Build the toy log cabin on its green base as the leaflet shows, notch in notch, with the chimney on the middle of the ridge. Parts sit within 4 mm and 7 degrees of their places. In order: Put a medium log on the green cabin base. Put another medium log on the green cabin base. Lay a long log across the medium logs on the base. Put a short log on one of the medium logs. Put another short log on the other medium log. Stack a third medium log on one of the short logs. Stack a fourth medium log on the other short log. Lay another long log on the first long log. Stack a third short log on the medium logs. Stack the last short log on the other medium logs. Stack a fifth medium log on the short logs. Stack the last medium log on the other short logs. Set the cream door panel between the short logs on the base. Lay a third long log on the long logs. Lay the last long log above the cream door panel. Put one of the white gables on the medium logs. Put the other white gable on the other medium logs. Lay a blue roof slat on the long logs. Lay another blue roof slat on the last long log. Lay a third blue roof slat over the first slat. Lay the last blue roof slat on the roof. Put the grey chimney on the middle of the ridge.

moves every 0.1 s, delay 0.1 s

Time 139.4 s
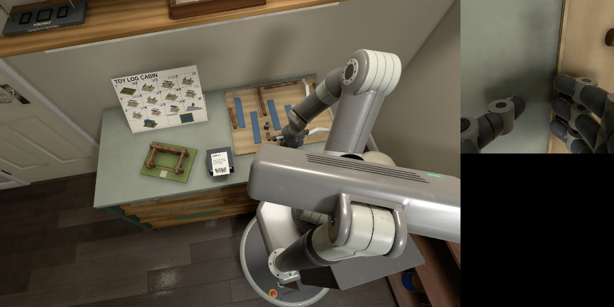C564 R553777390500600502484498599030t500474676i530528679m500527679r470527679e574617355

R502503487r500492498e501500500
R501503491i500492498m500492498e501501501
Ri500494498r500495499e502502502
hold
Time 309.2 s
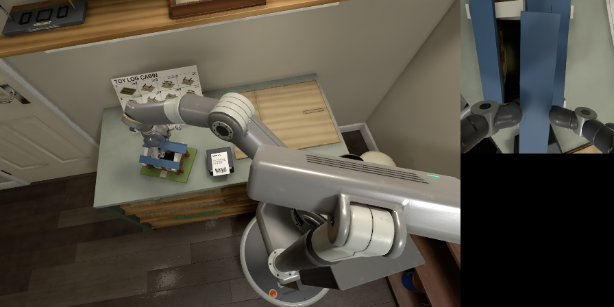C564 R407742380505599513525486596027t500472659i530601673m500523660r470595676e489636340

R490514497500499501500
R498510501i500497501
hold
R501499500
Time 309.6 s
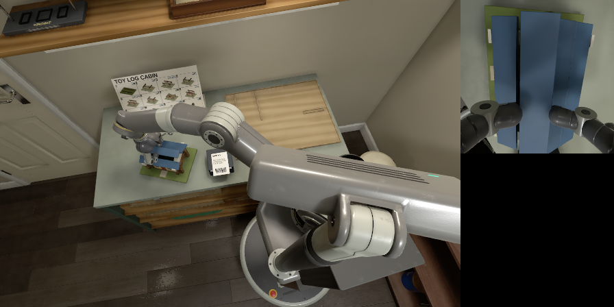C564 R399746378504599513521486597027t500472659i530596676m500523660r470594676e484642339

hold
R500501500
R500506501
R500511501
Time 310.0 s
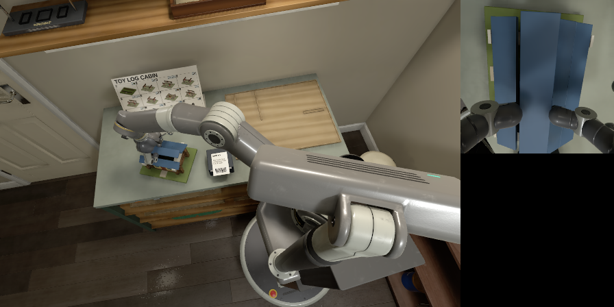C564 R399746378503599513521486597027t500472659i530594677m500523660r470594676e484642339

R500511501
R500508500
R501504500
hold
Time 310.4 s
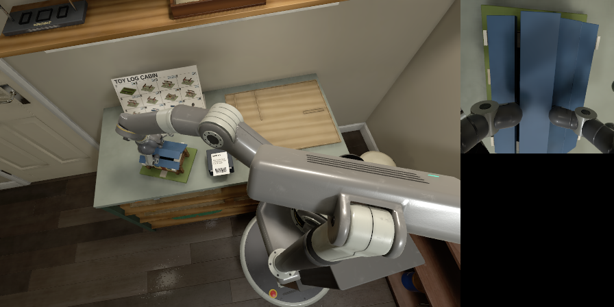C564 R399751378503599513521486597027t500472659i530594677m500523660r470594676e483644339

hold
hold
Rt500508496m500488495
Rt500499500m500499500
Rt500498500m500501500
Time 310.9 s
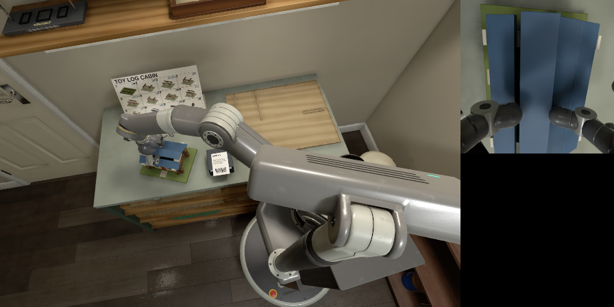C564 R399751378503599513521486597027t500472659i530594677m500523660r470594676e483644340

Rt500497500m500503500
Rt500496500m500505500
Rt500493500i500509496m500509500r500509496
Rt500493500i500519490m500510500r500516492
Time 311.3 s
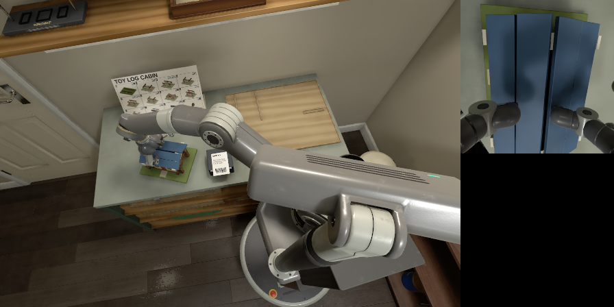C564 R399751378503599513521486597031t500470659i530594677m500524660r470594676e483644340

Ri500523486r500517491
Rt500497499i500519487r500516489
Rt500499499i500512490r500515489
Ri500507494r500511491
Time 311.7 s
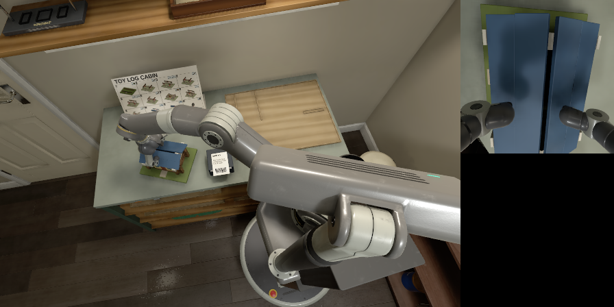C564 R399751378503599513521486597048t500463658i530616664m500534661r470612667e483644340

Ri500504496r500507494
hold
Ri500502499
hold
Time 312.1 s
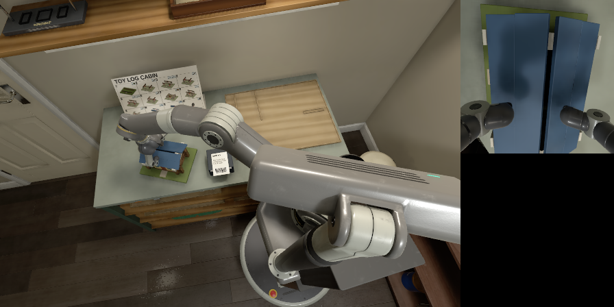C564 R399751378503599513521486597048t500463658i530624658m500535661r470624657e483644340

R506496501t500501501m500498500
R516489503t500503500i500495504m500495498r500496503
R531486506499501500500t500501501i500499500m500498500r500501500
R547489508498501500500t500501500i500501499m500501500e534468508
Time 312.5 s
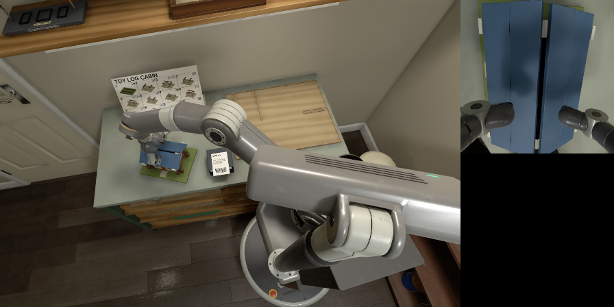C564 R404748379503599513522486597044t500464658i530622659m500532660r470622658e486640340

R558494511498501500500
R561497511498501501500m500501500
R561499510497502500500
R561500511497502500500
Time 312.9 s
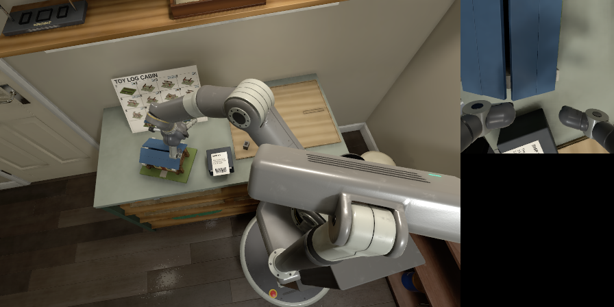C564 R430746384502599511524489597045t500465658i530625657m500533660r470625657e502625342

R561500512497502500500
R561499511497502500500
R561499511497502500500
R561500511497502500500
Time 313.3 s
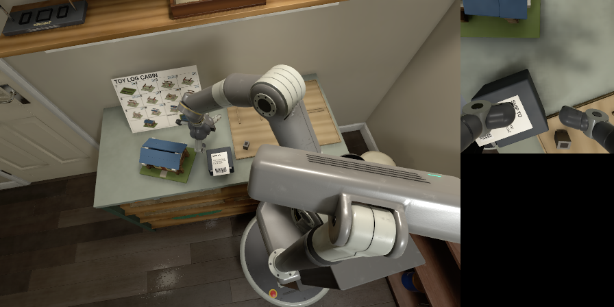C564 R454746389501600507526493596045t500465658i530625657m500533660r470625657e519616343

R561502511497502500500e533490500
R561506511497502500500e531493502
R558514511e524497505
R552524510498501500500
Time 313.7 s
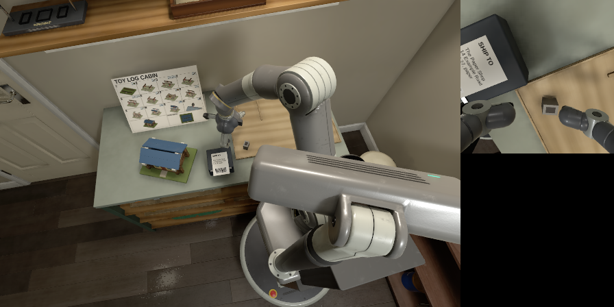C564 R484748395500600503529497596045t500465658i530625657m500533660r470625657e533611343

R540532507498502500500
R525536504
R513534502499501500500
R504527501t500499500
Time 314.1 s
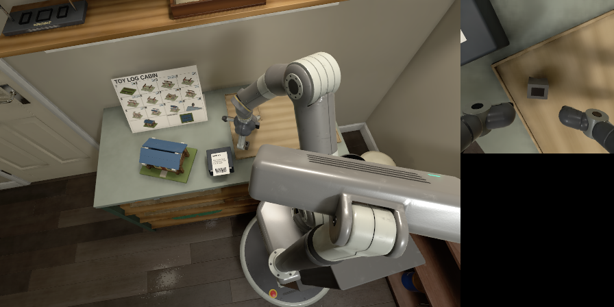C564 R500762398500600500531500595045t500465658i530625657m500533660r470625657e538614350

R501517501
hold
hold
hold
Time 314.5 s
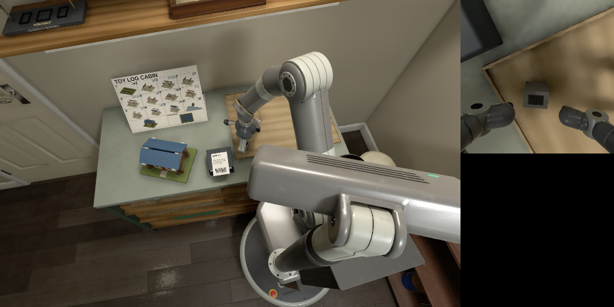C564 R500769398500600500531500595046t500464658i530625657m500533660r470625657e536618355

hold
R499510500
R499520500500501500500
R499523500
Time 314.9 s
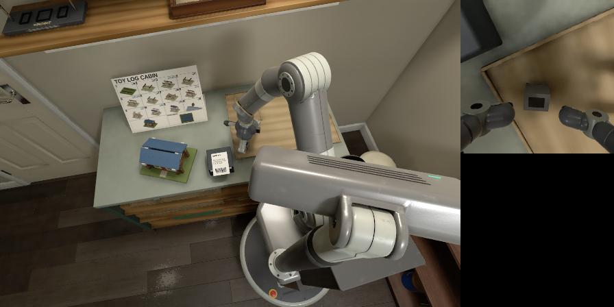C564 R500772398500600500531500595046t500464658i530625657m500533660r470625657e535619356

R500520500
R501511499
R501503500
hold
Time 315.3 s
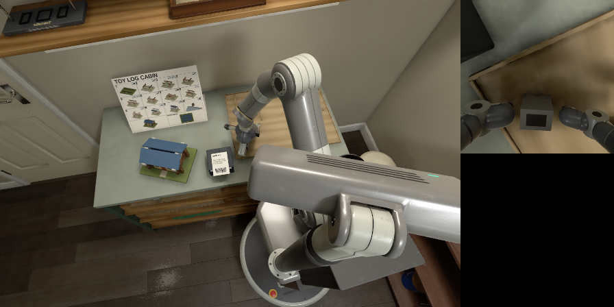C564 R500779398500600500532500595046t500464658i530625657m500533660r470625657e532624361

R500500500t500503500m500496500
Rt500511500m500488500
Rm500488500
Rm500493500
Rt500501499i500498502m500499499r500498502
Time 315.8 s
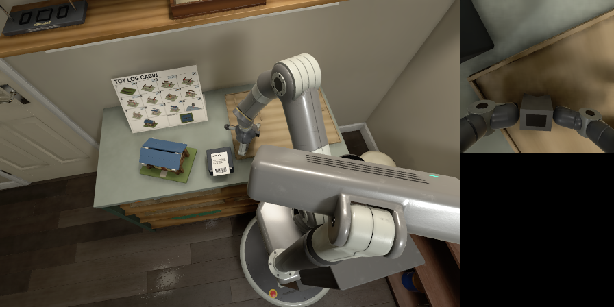C564 R500779398500600500532500595030t500471658i530625657m500525660r470625657e532624361

Rt500502498i500493506m500496497r500494505
Ri500493506m500494497r500493506
Rt500504498i500492506m500493497r500493506
Ri500492506r500492506
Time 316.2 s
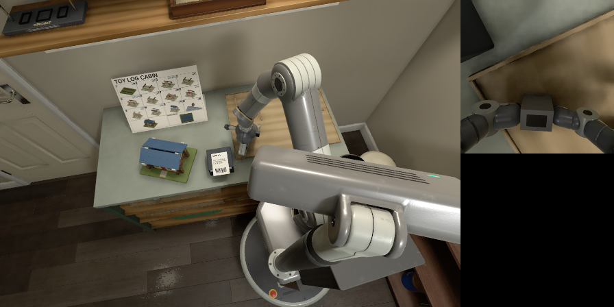C564 R500779398500600500532500595028t500472658i530620661m500524660r470620661e532624361

Rt500504499i500492506r500492506
Ri500492505r500492506
R500497500i500492505r500492505
R500485500i500492505
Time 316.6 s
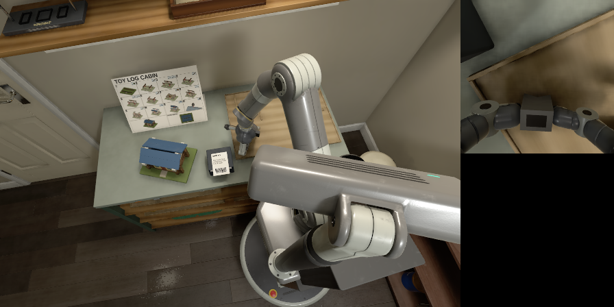C564 R500779398500600500532500595028t500473658i530610668m500524659r470612668e532624361

R497470500i500492505r500497502
R486458500i500492504r500496502
R473454500500499500500
R459460499
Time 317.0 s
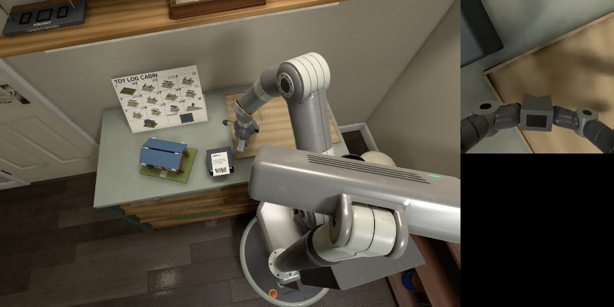C564 R497767398500600500532500595028t500473658i530601674m500524659r470606672e535617354

R447469499499498500500i500496501r500497502e486498492
R441478500499497499500r500496502e480506501
R439484500
R439487499500498500500r500499500
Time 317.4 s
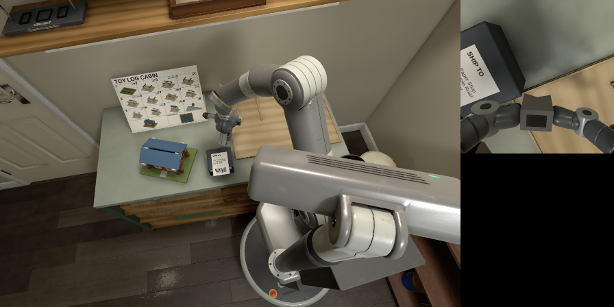C564 R476752397500600500529500596027t500473658i530595676m500524659r470600674e529615349

R439488498500497501500r500499500
R438489497
R438491494501498501500r500497501
R439492490501497500500
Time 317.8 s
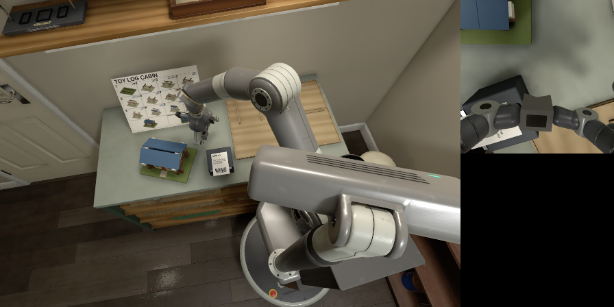C564 R448746396500600500526500596027t500473658i530594676m500524659r470598675e516622350

R440493487
R442495485500498501500
R444497483500498501500e469525497
R451498482e472524496
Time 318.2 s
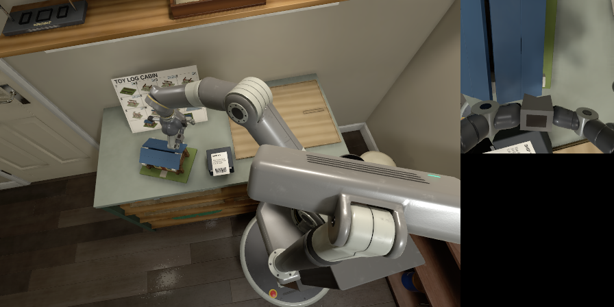C564 R421743390501600500523500597027t500473658i530594676m500524659r470595676e500632349

R460499483501499501500
R471499486
R480499490500499501500
R490500496
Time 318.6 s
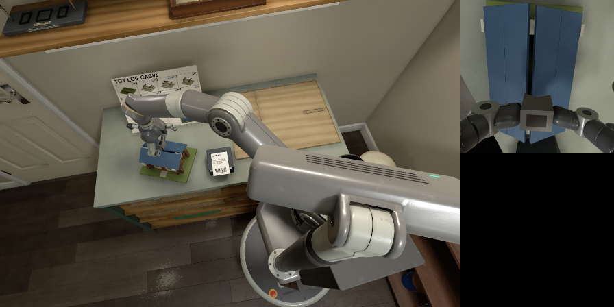C564 R403743382501600500522500598027t500473658i530594676m500524659r470595676e489642346

R497500499
hold
hold
R501509501
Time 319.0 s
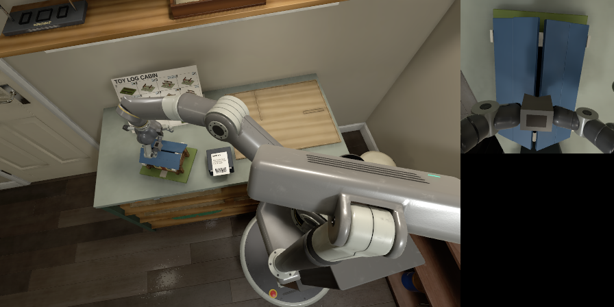C564 R400743381500600500521500598027t500473658i530594676m500524659r470595676e487643345

R501518501500500501500
R500516501
R500508500
R500503499
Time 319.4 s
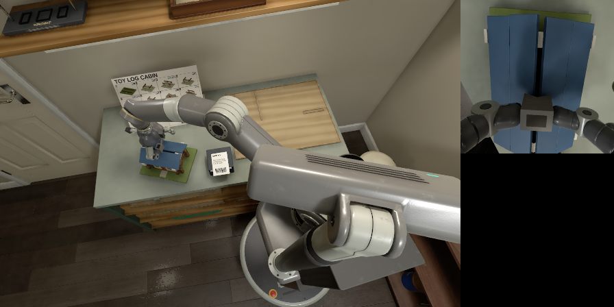C564 R400748381499600500521500598027t500473658i530594676m500524659r470595676e487645346

hold
hold
R501500500
Rt500503499m500495499r500499500
Rt500501500m500498500r500499500
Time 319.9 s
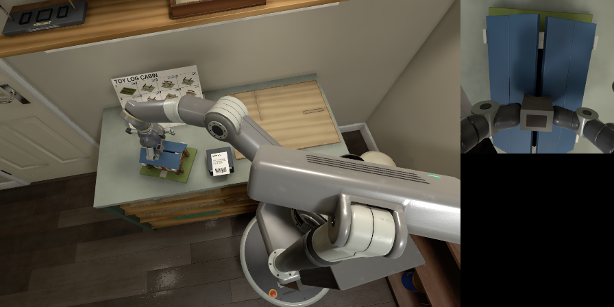C564 R400749381499600500521500598027t500473658i530594676m500524659r470595676e487645347

Rt500499500m500501500r500501500
Rt500498500m500502500r500501500
Rt500496500m500503500
Rt500495501m500504500
Rt500494500i500514493m500506500r500514492
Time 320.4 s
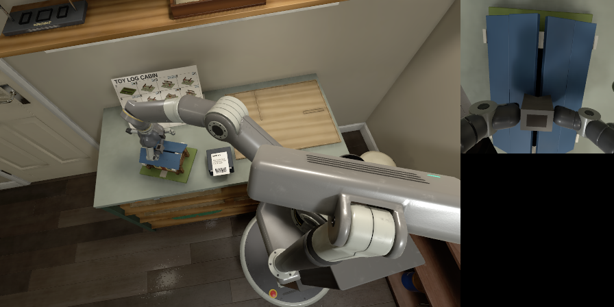C564 R400749381499600500521500598033t500470658i530594676m500526660r470596676e487645347

Rt500496500i500517491r500517491
Ri500521488r500517490
Ri500515490r500516489
Ri500512491r500512491
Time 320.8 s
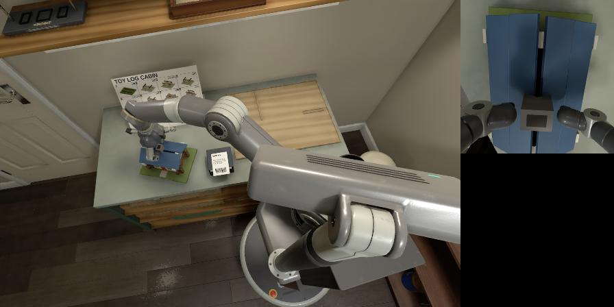C564 R400749381499600500521500598042t500466658i530614666m500532660r470613667e487645347

Ri500508493r500509493
R500498500i500506495r500504496
R500489500r500502498
R500479500r500503497
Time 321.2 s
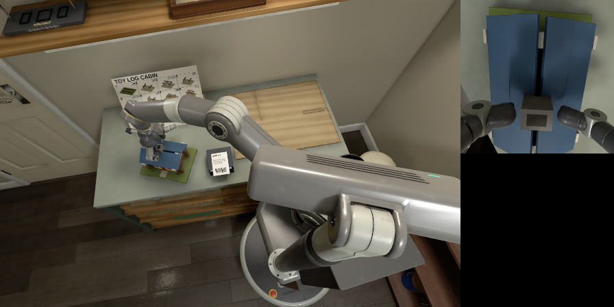C564 R400748381499600500521500598043t500465658i530624657m500532660r470622660e487645346

R501474500
R501477500
R500486500
hold
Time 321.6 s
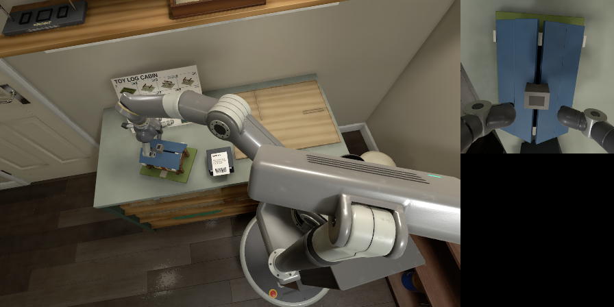C564 R400738381499600500521500598043t500465658i530625657m500532660r470622659e489641345

hold
hold
R501485500t500497501m500504501
R504469500t500494507m500509509
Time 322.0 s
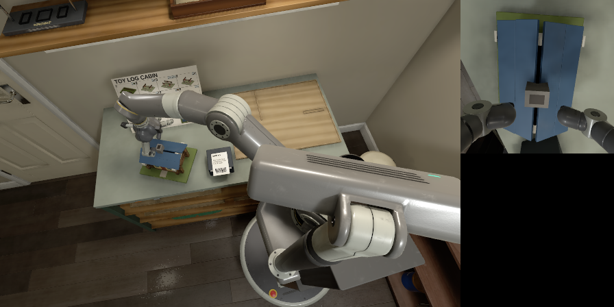C564 R400737381499600500521500598043t500465658i530625657m500532660r470622659e489641345

R513456500t500492509
R524451499
R538456498
R550467497t500497502
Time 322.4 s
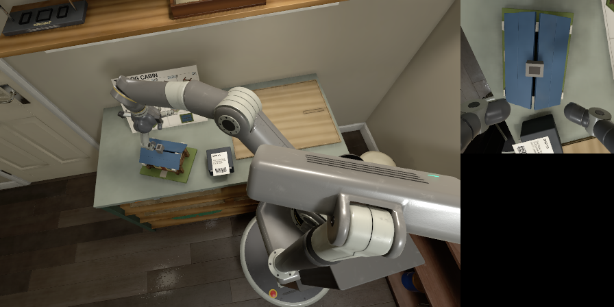C564 R406720381499600500521500598059t500458666i530625657m500541669r470622659e495631342

R558480498t500499500e546463490
R561491497499500499500t500501499
R561498497
R559502497
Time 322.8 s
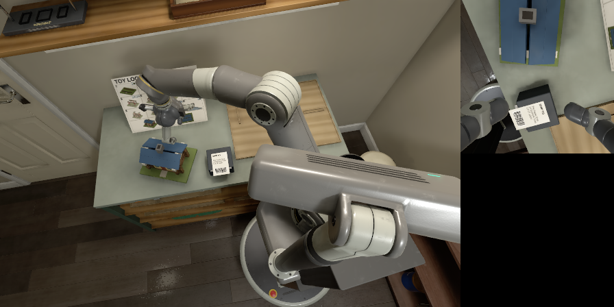C564 R433710380498600500521500598061t500456668i530625657m500541669r470622659e516614336

R553505497
R544507497
R530510498
R518511499
